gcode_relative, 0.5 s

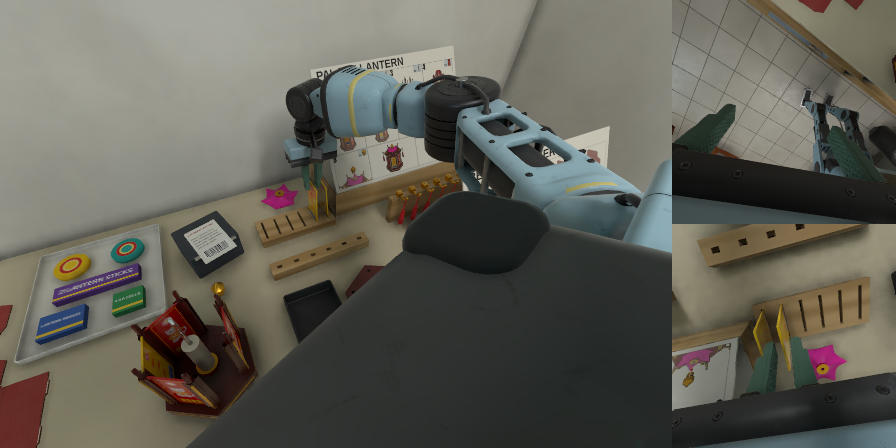R 592 -440 912, 0 3 -100, 35 94 3, 18. L 279 403 1147, 0 0 -100, 0 -100 0, 110. Base. Head -45 46. Camera 125 -57 1393, 49 -49 -72, -71 -71 0

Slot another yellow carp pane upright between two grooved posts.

T1 G91 G1 X-0.1 Y0.4 Z-5.4 A0.2 B-0.3 C0.2 S0.0
